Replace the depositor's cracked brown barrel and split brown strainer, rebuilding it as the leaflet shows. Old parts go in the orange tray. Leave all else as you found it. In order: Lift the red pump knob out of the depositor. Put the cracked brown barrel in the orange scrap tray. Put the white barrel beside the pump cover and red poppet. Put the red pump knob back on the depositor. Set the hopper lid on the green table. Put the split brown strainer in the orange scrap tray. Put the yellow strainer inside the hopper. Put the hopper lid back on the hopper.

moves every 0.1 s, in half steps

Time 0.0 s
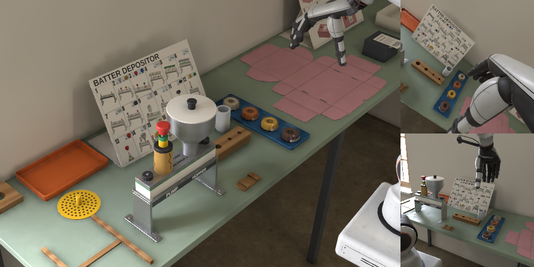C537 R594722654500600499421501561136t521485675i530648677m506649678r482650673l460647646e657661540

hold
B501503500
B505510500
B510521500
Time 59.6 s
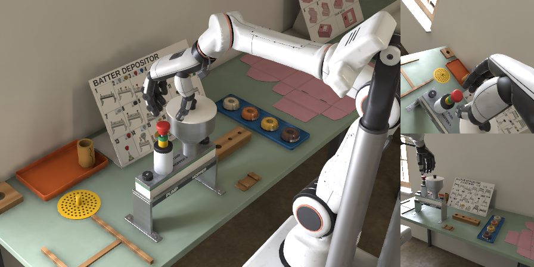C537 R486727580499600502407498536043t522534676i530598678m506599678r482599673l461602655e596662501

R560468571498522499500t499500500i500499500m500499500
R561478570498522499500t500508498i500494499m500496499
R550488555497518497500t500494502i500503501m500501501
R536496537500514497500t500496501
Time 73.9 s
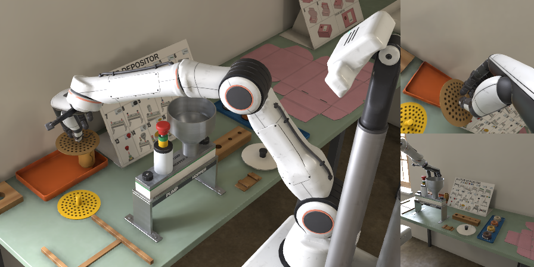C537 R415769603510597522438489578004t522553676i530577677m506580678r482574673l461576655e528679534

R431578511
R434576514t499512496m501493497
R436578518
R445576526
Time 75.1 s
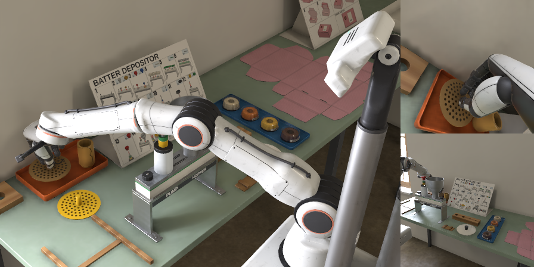C537 R392801612509597522438488578004t522552676i530577677m506580678r482574673l461576655e504710542

hold
R503496500
hold
R503496500
Rt498510497
Ri499496499
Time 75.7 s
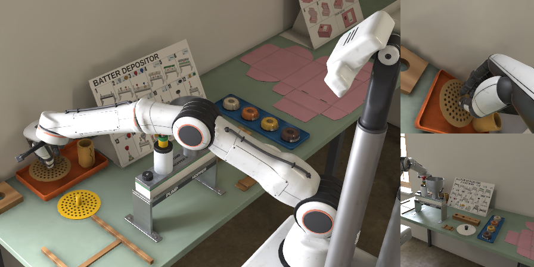C537 R392801612509597522438488578005t521552676i530577677m506579678r482574673l461576655e504710542

hold
R504504501t499511497
R507516501503500503500m501493497
R509532502
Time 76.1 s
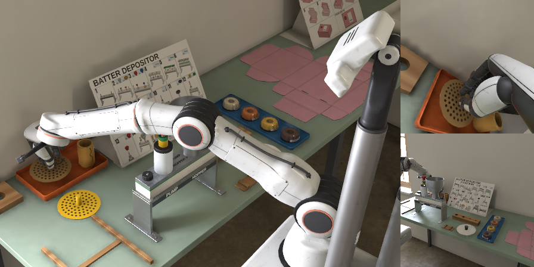C537 R392802612508597523439487578005t521552676i530576678m506580678r482574673l461576655e505710542

R506540500
R504538501502500501500
R503528500
R503512500
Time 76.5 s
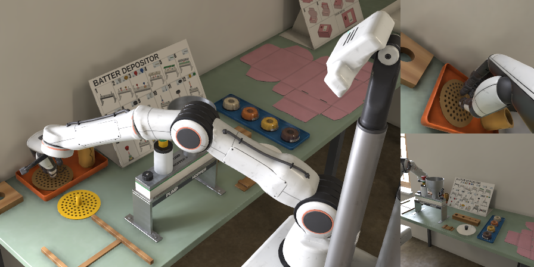C537 R392811613508597524438485577005t521552676i530576678m506580678r482574673l461576655e503713543

R503504500
Rt500513496i500496498
Ri500495498
hold
R503502500t500507498i500498499m500496498
R503498500t500499500i499500500m500499500
R503496500i500501500m500501500r500501500l500501500
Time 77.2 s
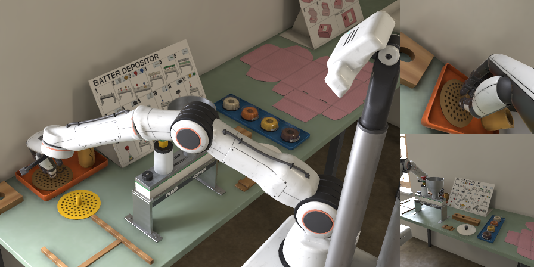C537 R392810613507597524438485577006t521551676i530577677m506581679r482574673l461576655e503713543

Rt500498500i500502500m500502500r500502500l500502500
Rt500498500i500502500m500502500r500503500l500503500
Rt500497500i500503500m500502500r500504500l500504500
Rt500492500i500511500m500509499r500511500l500508500
Rt500494500m500507499r500510499l498514500
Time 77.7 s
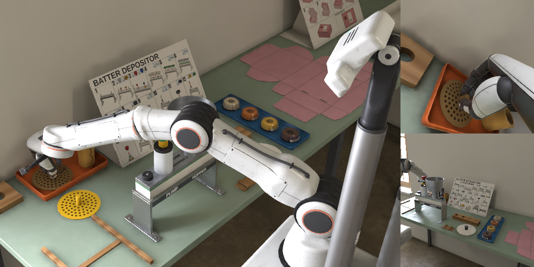C537 R392810613507597524439485577015t521547676i530582677m506585678r482579673l461581655e503713543

Rr500511500l500510500
Ri500503501l501507500
R503486500t501500500
R503470500
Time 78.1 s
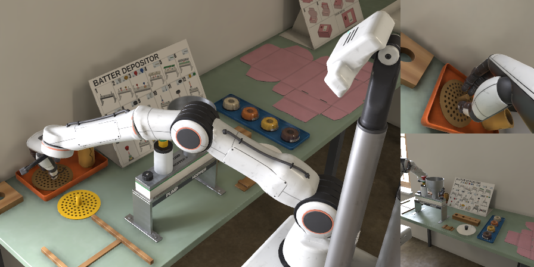C537 R392810613507597524438485577025t521543676i530590678m506590678r482590673l461592655e504712543

R508458494l500501500
R516460485
R531464468
R546468447498500499500
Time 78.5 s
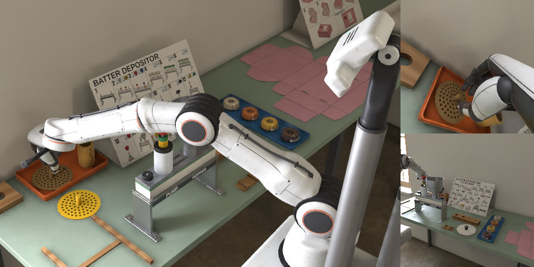C537 R396802609507597524439485577025t521543676i530590678m506590678r482590673l461593655e507704540

R559474430
R569484422497500497500
R570494420
R566504425
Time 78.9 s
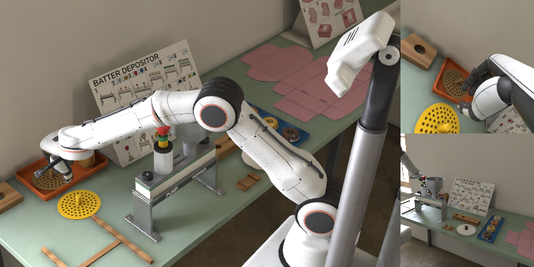C537 R409798593507597524438485577025t521543676i530590678m506590678r482590673l461593655e517688533

R556512437
R541514453495502496500
R524510473
R512506489
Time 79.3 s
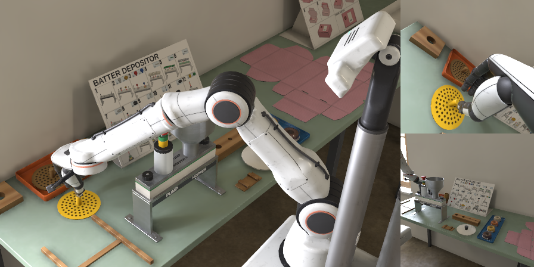C537 R418800583508597522439487578025t521543676i530590678m506590678r482590673l461593655e522683528

hold
R503498500
hold
R503504503
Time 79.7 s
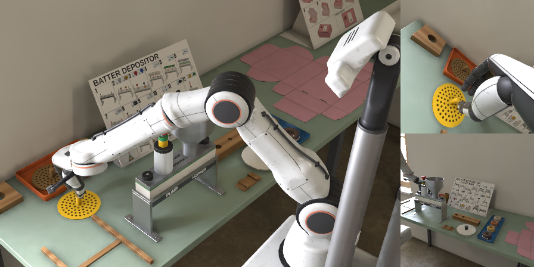C537 R418801582509597522439488578025t521543676i530590678m506590678r482590673l461593655e522683528

R505514504
R505526504501500498500
R505536504
R503538503t500504500i500494500m500495500r500495500l500495500
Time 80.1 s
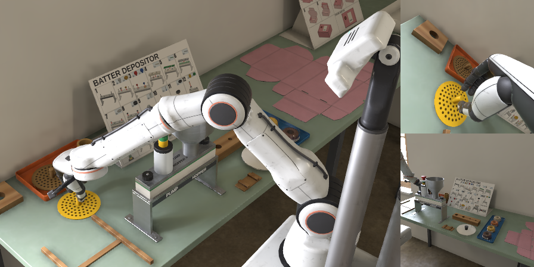C537 R419806583510597522439488578025t521543676i530590678m506590678r482590673l461593655e519685529

R502530501
R503516500i500494500m500495500r500495500l500495500
Rt500503500i500494500m500495500r500495500l500495500
Rt500503500i500494500m500495500r500495500l500495500
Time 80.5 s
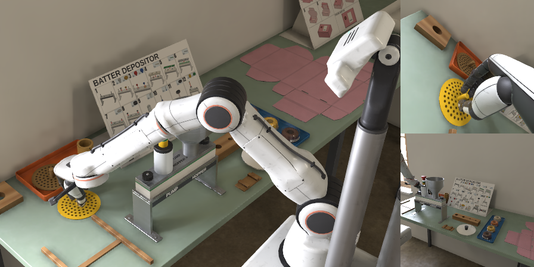C537 R419811583510597522439488578015t522547676i530583678m506584678r482584673l461587655e517687529

Rt500503500i500494499m500495500r500495500l500495500
Rt500503500i500493499m500495500r500494500l500495500
Rt500499500i500499500m500495500r500495500l500495500
Rt500502500i500499500m500499500r500494500l500494500
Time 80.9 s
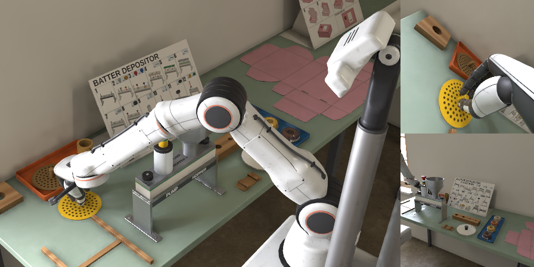C537 R419811583510597522439488578008t521548677i530577678m506578678r482577673l461580655e517687529

Rt501508498i499497499m500499499
Rt501512497i499495498
Rm500498498
Rt501510497i500493498m500495498r500499500l500498500
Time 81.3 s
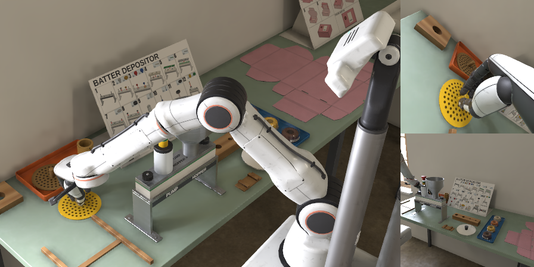C537 R419811583510597522439488578006t522551676i530577678m505579678r482573673l461576655e517687529

R503488500t501510497
R503470500
R509448502t501511497
R517428505
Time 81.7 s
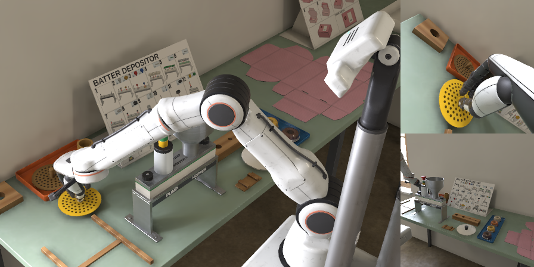C537 R419805583509597523438488578005t522551676i530576678m505579678r482572673l461574655e520684529

R530416508500500500500t501512497
R539406510t501513496i499493497m501495498
R548400513t501514496i499492497
R550396512t501515496i499491497m501493498r500498500l500499500
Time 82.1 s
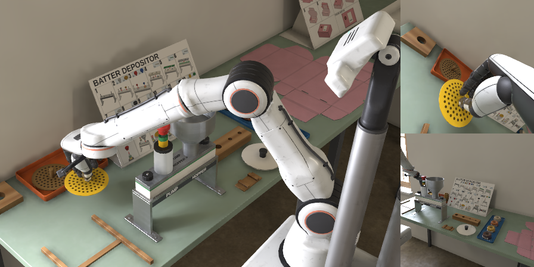C537 R425789585509597523438487578004t522552676i530576678m505579678r482572673l461574655e533674527

R552400514501500498500
R552402514
R553400515
R555400514
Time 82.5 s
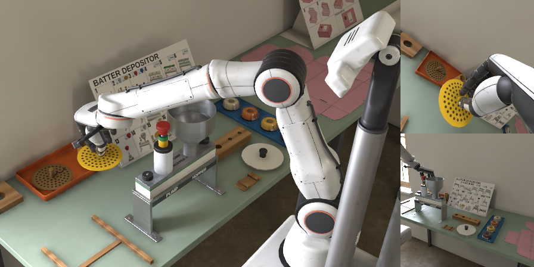C537 R437764588509597524438486577004t522552677i530576678m506579679r482570673l461574655e549666525

R555400514
R555402514
R555402514501500498500
R558402513
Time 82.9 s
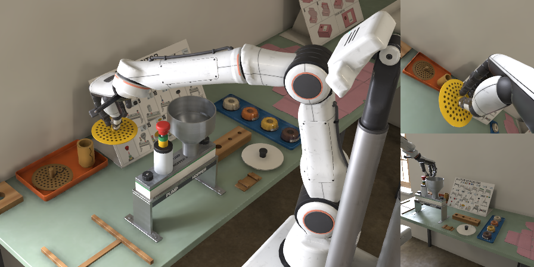C537 R448743592508597524438486577004t522552677i530576678m506579679r482570673l461574655e564661522

R562404512
R566410513
R576424514
R593442513501502498500
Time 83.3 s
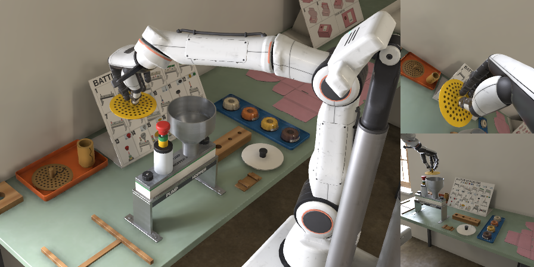C537 R462724594508597524438486577004t522552677i530576678m506579679r482570673l461574655e578660517

R606464510
R609484506
R609500503500500497500m500493496
R603510500
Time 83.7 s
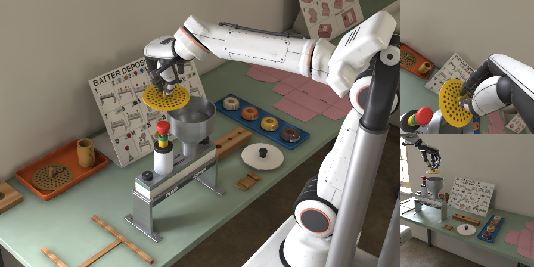C537 R485720596508596525438485577004t522552677i530576678m505578679r482570673l461574655e596661508

R588516500
R562518499
R537514498
R514508499
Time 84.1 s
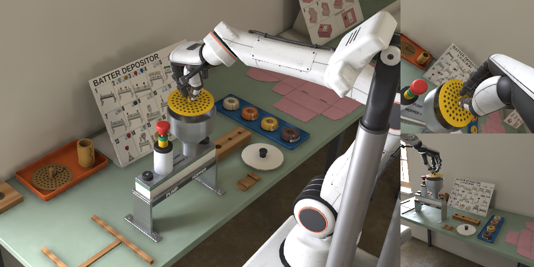C537 R499723596508596525438485577003t522552677i530575678m505578678r482570673l461574655e605665500

hold
R499500502501500498500
R500498500501500498500
hold
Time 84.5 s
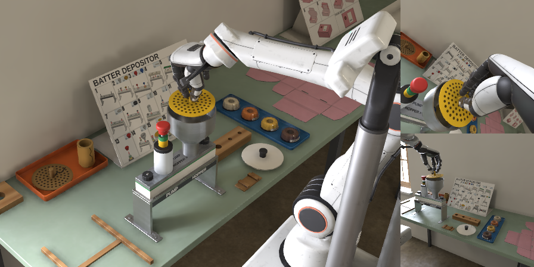C537 R499724596509596526438486577003t522552677i530575678m505578678r482570673l461574655e605665500

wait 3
R500500500
hold
hold
R502500501
hold
R502502501
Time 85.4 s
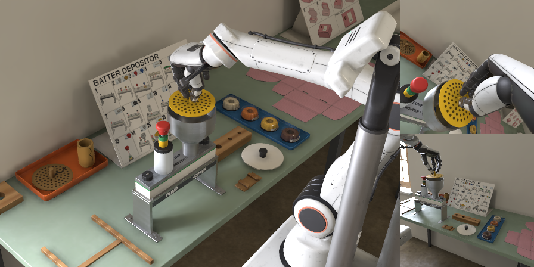C537 R499724596510596526438486577003t522552677i530575678m505578678r482570673l461574655e605665500

R500508503496500502500
R502518504492500503500
R502538504492500503500
R502558501495500503500
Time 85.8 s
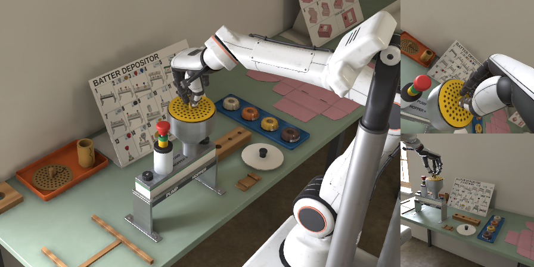C537 R499730596508598521438489578003t522552677i530575678m505578678r482570673l461574655e603664500

R502562501
R502554501
R500540500
R500526500
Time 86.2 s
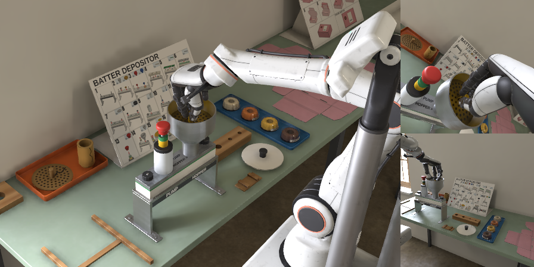C537 R499741596507598520438489578003t522552677i530575678m505578678r482570673l461574655e602664500

R501512498
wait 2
R502504501t500514495m502492496
Rt500510497i499494498m501494498
R502502501t500503499i500498499m500498499
R502500501t500499500i500501500m499500500r500501500l500501500
Rt500499500i500501500m500501500r500502500l500502500
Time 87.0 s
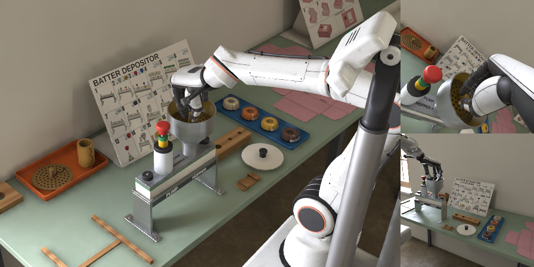C537 R499741596507598520438488578005t521551677i531576678m505580679r482571673l461574655e602664500

Rt500498500i500502500m500502500r500503500l500503500
Rt500498500i500503500m500503500r500503500l500503500
Rt500495500i500508500m500506499r500507500l500507500
R500498500t500491500i499513500m500510499r500514500l500512500
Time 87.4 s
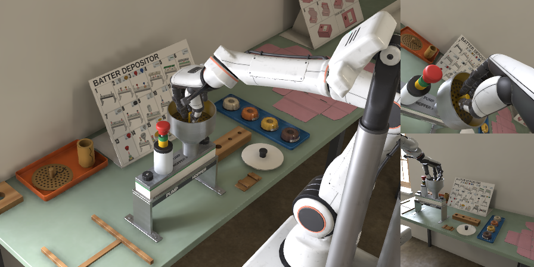C537 R500742596507598520438489578010t521549677i531578678m505582679r482574673l461577655e602664500

Rt500494500m501507500r500511499
Rt500498500i500506500m501503500r500511500l500510500
Ri500501500l500507500
R502488501
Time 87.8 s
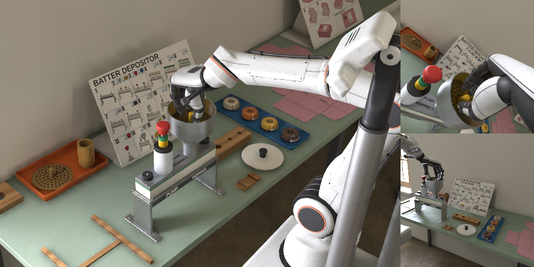C537 R499742596507598520438488578025t521543677i530590678m506590678r482589673l461592655e602664500

R502472501
R503456500
R504450501
R514450512t500495500i500505500m500505500r500505500l500505500
